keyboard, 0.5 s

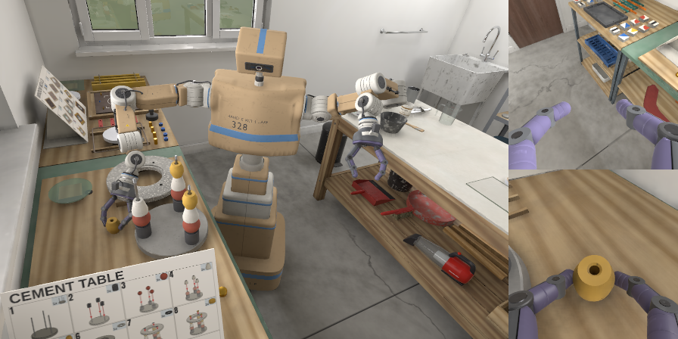R -421 812 742, -17 64 -75, -98 0 22, 39, tips 0 -28 145, 0 28 146. L 391 531 747, -8 64 -77, -100 0 10, 52, tips 0 34 146, 0 -34 147. Base. Camera 1634, 5 59 81, 100 -8 0

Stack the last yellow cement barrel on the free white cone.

R> d4 r46 s1 x15
